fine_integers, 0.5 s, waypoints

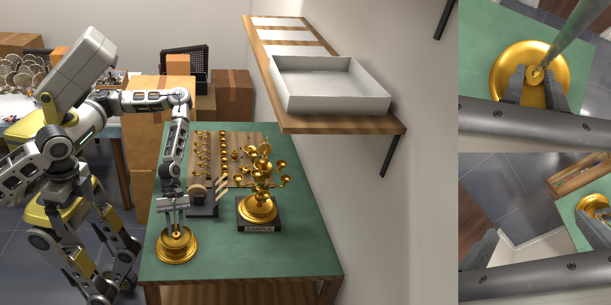R 279 -319 348, 0 0 -100, 0 100 0, 110. L 440 -89 70, 29 -60 -74, -90 -43 0, 27. Base. Camera 735 -818 966, -14 80 -58, 98 21 5
27939,-31928,34758,0,31415,2,11000,43982,-8938,6986,22204,-13994,8503,2716,0,0,0

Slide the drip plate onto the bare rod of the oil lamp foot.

27966,-31934,34787,-2,31418,1,11000,44142,-8836,4775,22234,-13969,8545,33,1,-3,-3
